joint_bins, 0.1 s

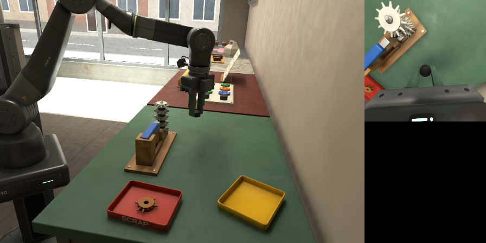R joints -65 41 58 0 80 -127, 368 515 980, 0 0 -100, -21 98 0, 28. Torso joints 377. Base. Camera 1022 42 1277, -78 50 -38, 53 85 4

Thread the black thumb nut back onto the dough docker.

127 123 132 128 129 115 46 128 128 128 128
